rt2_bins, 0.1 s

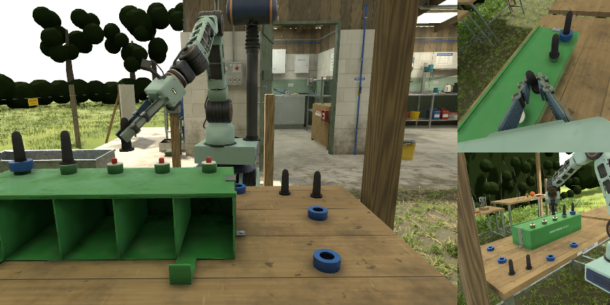R 645 -120 240, 58 -49 -65, -65 -76 0, 19. Base. Camera 1346 255 350, -96 -16 -21, -16 99 -1

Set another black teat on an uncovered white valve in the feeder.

0 132 122 128 127 128 128 222 128 128 128
